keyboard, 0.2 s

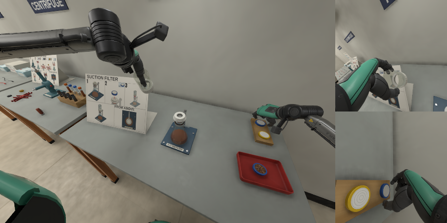R 500 456 437, 43 87 24, -49 -1 87, 34, tips 15 12 124, 15 80 125, 6 43 74, -10 41 66, -21 39 60. L -104 168 406, 11 93 36, 30 32 -90, 52, tips 16 -13 125, 24 -80 125, 6 -81 126, -10 -42 56, -22 -42 51. Base. Camera 502, -3 64 76, 100 4 0

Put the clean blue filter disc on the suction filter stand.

R> f4 s1 x6 thumb 1 7 0 index 0 -6 0 middle 0 0 -1 L> x15
